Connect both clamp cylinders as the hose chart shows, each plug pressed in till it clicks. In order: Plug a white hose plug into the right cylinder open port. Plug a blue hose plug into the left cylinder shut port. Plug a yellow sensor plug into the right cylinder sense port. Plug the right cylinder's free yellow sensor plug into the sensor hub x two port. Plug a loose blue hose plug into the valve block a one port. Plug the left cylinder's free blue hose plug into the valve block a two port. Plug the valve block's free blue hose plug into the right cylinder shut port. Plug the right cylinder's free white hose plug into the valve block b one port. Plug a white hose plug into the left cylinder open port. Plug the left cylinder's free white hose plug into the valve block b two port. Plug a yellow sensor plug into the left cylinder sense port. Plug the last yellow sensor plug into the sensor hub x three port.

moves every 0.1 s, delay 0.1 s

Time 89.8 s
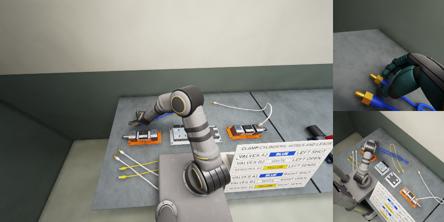C555 R450673353471596504479490597022t513522604i520556605m506556605e518572306

Ri500496500m500495500
Rt500504500i500495500m500495500
Rt499504500m500495500
Rt499504500i500495500m500495500
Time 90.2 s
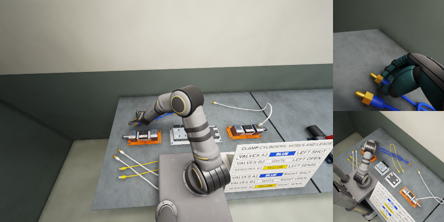C555 R450673353471596504479490597014t513524604i520551605m506550605e518571306

Rt499500500i500495500m500499500
Rt499501500i499499500m500499500
Rt500510497i499497498m499496498
Rt501519494i498493497m499492496
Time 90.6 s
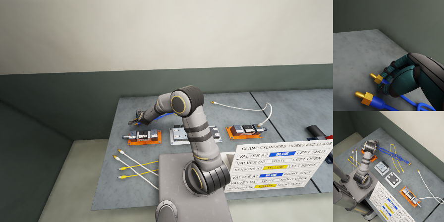C555 R450673353471596504479490597012t513524605i520548606m506549606e518571306

Rt502525491i498490496m499489495
Rt502523491m499490495
Ri498490496m499489495
hold
hold
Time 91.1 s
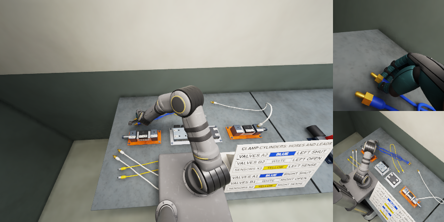C555 R450673353471596504479489597008t514527604i520548605m505547605e518572306

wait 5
R501499500
R501495500
R501488501
R501480500t500518493i498491496m499490495
R502467498501500498500t500515495i498493497m499492496
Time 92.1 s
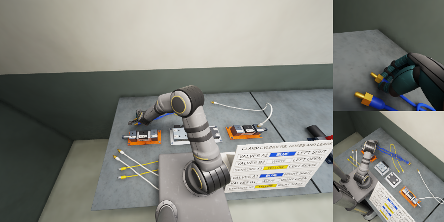C555 R451673353471596504479490597008t514527604i520548605m505548605e518571305

R504457496501500496500
R505457494502500492500
R505462493503500489500t501516494i499492497
R506468490503500485500t501519493i499491497m500490495
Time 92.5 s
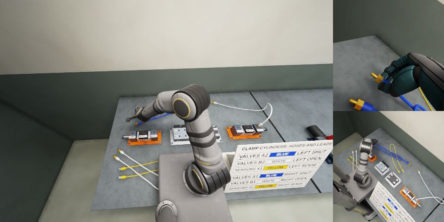C555 R452661352475597505479489597009t513527604i519548605m505548605e519563296

R509471488504500481500t501516494i499492497m500491495
R513473483505500475500t501518493i498491497m500490495
R516475478506500470500t501521492i498490496m499489494
R519479474506500466500t501522492
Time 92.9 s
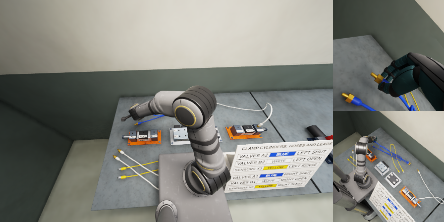C555 R455651349494599510477489597008t513527604i520548605m505548605e519558288

R521483472507500463500
R522488471507500462500
R522493471508500462500
R523498471508501463500
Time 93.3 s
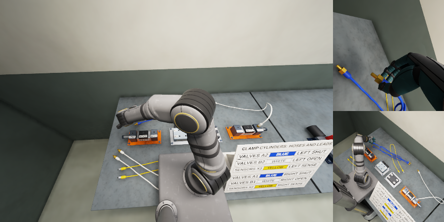C555 R462645340532593518472491596008t512527604i520548605m504548605e517557284

R523501472509501463500
R523504472509501463500
R523506473509500462500
R523509474508500462500
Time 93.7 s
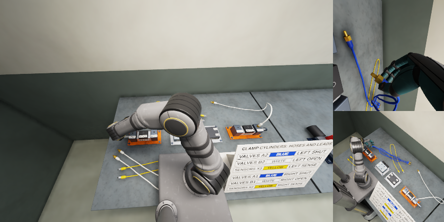C555 R469644332562575524470494595008t512527604i520548605m504548605e509560284

R522511475508500464500
R519513478507501469500
R516513483506501477500t501515495i499493498m501491496
R511509489503500486500
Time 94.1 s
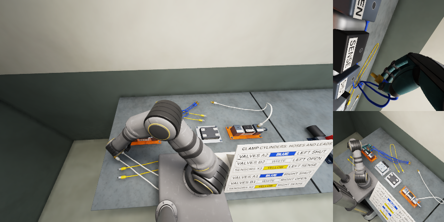C555 R477646324586541530468498595008t512527604i520548605m504548605e499568285

R506505495502500493500
Rt502516494i498493497
Rt502519493i498492497m498489494
Rt503521492i498491496m498488493
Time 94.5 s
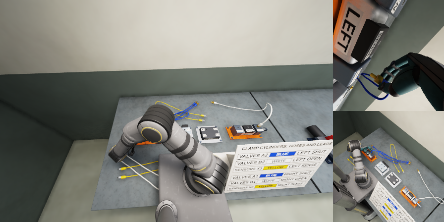C555 R480648320592525531468499595008t512527604i520547605m507548606e495572285

Rt503522491
hold
R501502500501500499500
R502505500503500497500
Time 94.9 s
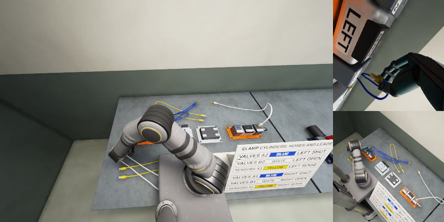C555 R480648320592525531469499595008t512527604i520547605m506548605e495572285

R502508500505500496500
R502509500505500496500e488512496
R502508500e490509494
R501507500502500499500e492506492
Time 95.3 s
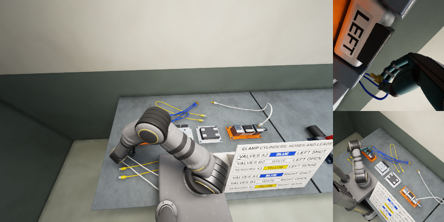C555 R481650320593520531469497595008t512527604i520547605m506548605e492575285

R501506501e494505495
R501506501
R501506501
R501507500t504521492m498487493
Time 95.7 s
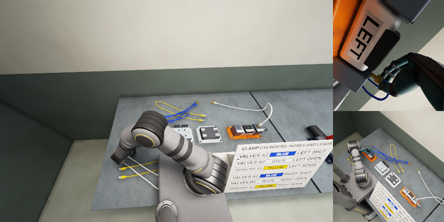C555 R481652320593519532469495595008t512527604i520547605m506548605e490577283

R501507500
R501508500
hold
hold
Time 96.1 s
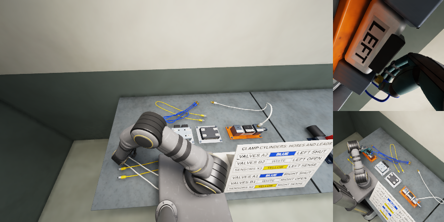C555 R481655320593519532469495595008t512527604i520547605m506548605e489578283

hold
R502503501
Rt506521492
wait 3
Rt507521491
Rt504512496i499495498m499493496
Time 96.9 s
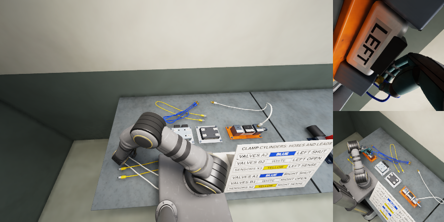C555 R481655320593519532468495595008t511527604i520547605m506548605e489579283

R501502501t500501500i500499500m500499500
R501500501t500499500i500501500m500501500
R500498501t501499500i500502500m500502500
R501494501499500499500t501499500i500503500m500502500
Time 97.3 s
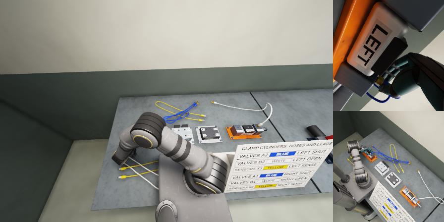C555 R481655320593519532468495595010t510525604i520548605m506549606e489579283

R501488502499500497500t501498500i500503500m500503500
R502485502498500496500t500496500i500504500m500504500
R503486503498500495500
R503489502498500496500t500499500m500503500
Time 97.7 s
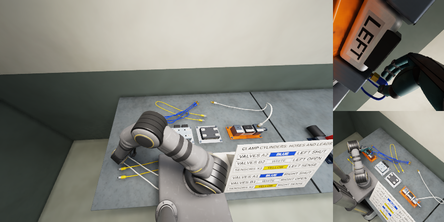C555 R481652320593517532468497595016t511523604i520551605m506552605e490577283

Rt501502500i500502500m500502500
R502497501
Rt502502500
Ri500501500
hold
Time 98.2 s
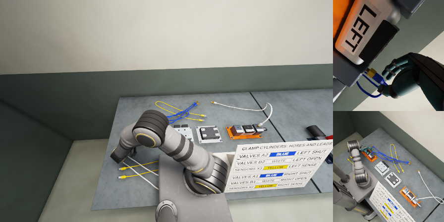C555 R481650321594514531468500595019t512523604i520554605m506555605e491576283

hold
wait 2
R500500500t500501500m500498500
R500501500t500505500i500496501m500494500
hold
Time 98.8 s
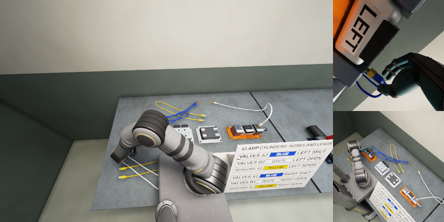C555 R481650321594514531468500595018t513524604i520555605m506554605e491576283

Rt500504500i500495500m500494500
Rt500499500i499493500m500494500
Ri500493500m500494500
Ri500494500m500494500
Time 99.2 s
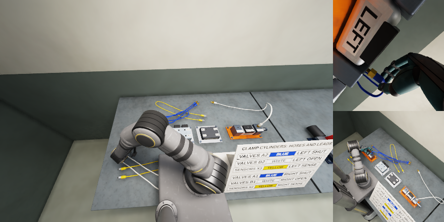C555 R481650321594514531468500595009t512526605i520549606m506547606e491576283

Rt501510498i499496498m499497498
Rt503523492i497490495m499492494
Rt504532486i496485492m498488491
Ri496485493m498487492
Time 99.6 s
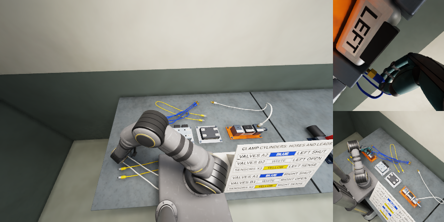C555 R481650321594514531468500595005t512528604i520547606m506544605e491576283

Rm498487493
Ri499484493
Rt505533483i502483492m498484491
R501501501t506536480i502482491m499483489
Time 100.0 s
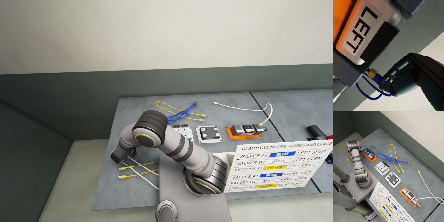C555 R481650321594514531468500595003t511529604i514545605m505544605e491576283

R501502501t507537478i501481490m499482488
R500504501i498480490
R500506501t506538478
R501506501m498481488
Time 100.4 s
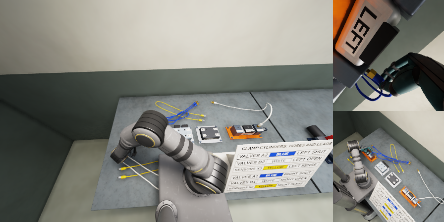C555 R481650321594514531468499595003t512529604i520546606m505544605e490576283

R501507501
R501507500499500500500
R501507500
hold
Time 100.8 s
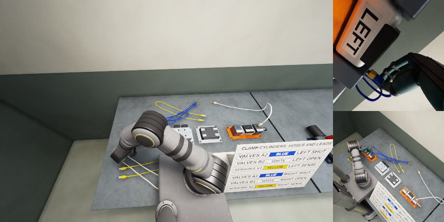C555 R481651321594513531468499595003t511529604i521546606m505543605e490577283

hold
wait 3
R502507501
R502508500
hold
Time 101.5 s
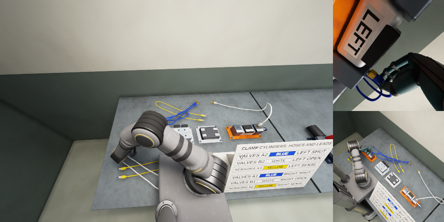C555 R481651321594513531468499595003t511529604i521546606m505543605e490577283

R502509500
R502507501
hold
R502506501
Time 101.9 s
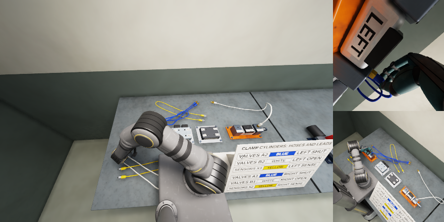C555 R481652321594513531468499595003t511529604i521546606m505543605e489578284

hold
hold
hold
hold
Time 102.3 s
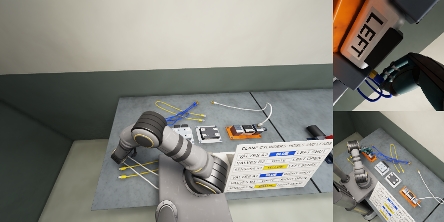C555 R481652321594513531468499595003t511529604i521546606m505543605e489578284

R502504501
R502502501
R502500501
R502499501
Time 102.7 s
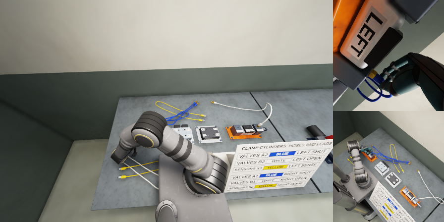C555 R481652321594514531468499595003t511529604i521546606m505543605e489578283

R502498501
hold
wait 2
R501499501t506535481i494482491m498484489
R500499501t503520492i497493496m499496495
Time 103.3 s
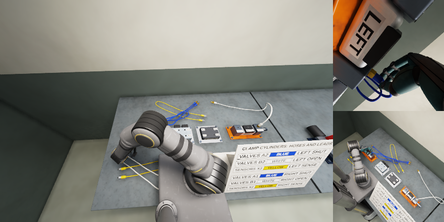C555 R481651321594514531468500595003t512529604i521546606m505543606e490577283

Rt501500499i499507499m500510499
Rt501492500i500512500m500514500
R499500502t501490500i500512499m500514500
R498500501t500490500i499508500m500508500
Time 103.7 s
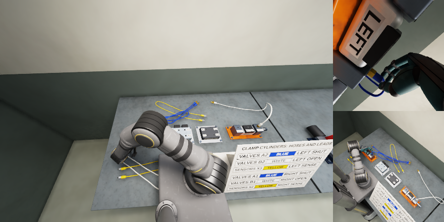C555 R481651321594514531468500595011t513527604i521551605m505551605e490577283

R495500499t500496500i499502500m500502500
R491497497t500500501e495502492
R484492494e493501486
R478486493e494499484
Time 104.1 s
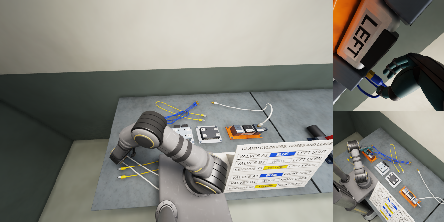C555 R479651320594514531468500595027t513519604i520559605m505558605e489577282

R478478493e497495481
R481472494e501491482
R487472496
R492476497
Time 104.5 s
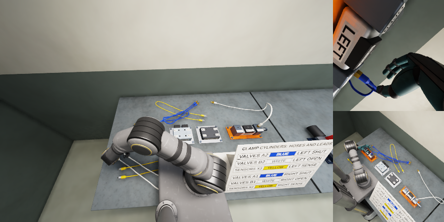C555 R472645318594514531468500595025t513521605i520558605m505558605e488576277

R497484499
hold
hold
hold
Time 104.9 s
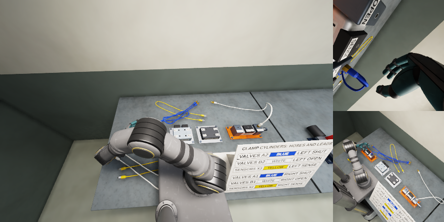C555 R470639317594514531468500595025t513521605i520558605m505558605e490573275

hold
R501488500
R502474500
R503456499
R504443498
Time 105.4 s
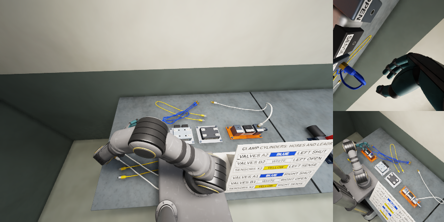C555 R470636317594514531468500595025t513521605i520558605m505558605e491571274

R505435497
R505433497
R505440498
R504452499
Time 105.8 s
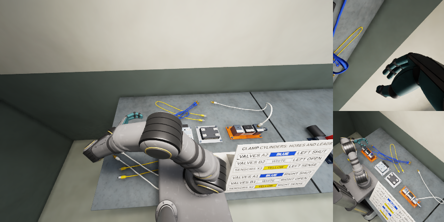C555 R471616316594514532468500595025t513521605i520558605m505558605e500562272

R503469499
R502484500
hold
hold
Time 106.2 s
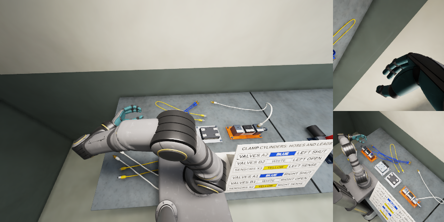C555 R472604316594514531468500595025t513521605i520558605m505558605e506558270

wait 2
R502500501
R503502504501503503500
R507507510502506507500
R511513517504511512500
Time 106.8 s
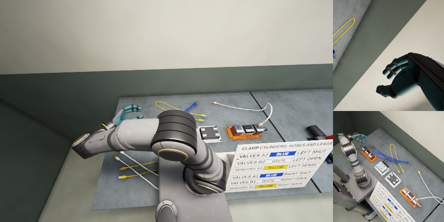C555 R472604316594515530470499595025t513521605i520558605m505558605e506558270

R517519524506517517500
R522525531509523523500e497507522
R528530537513529527500e498509529
R535534542518535530500e501511535
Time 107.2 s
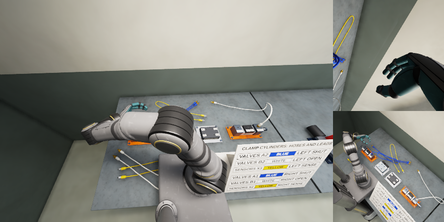C555 R477611323594532513490488599025t513521605i520558605m505558605e505559274

R542538545523542531500e505513539
R549541546527548532500e510515543
R556543546532554530500e515516546
R563544545536559527500e522518548
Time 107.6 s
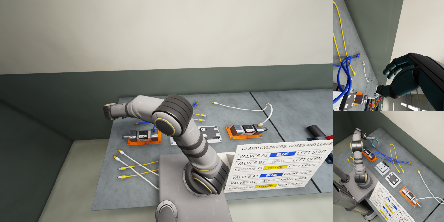C555 R488623334580559488535471589025t513521605i520558605m505558605e506564286

R569543542540564522500e528519548
R574542537541568516500e535520546
R577539531541570510500e541521543
R579537524540572504500e546521538
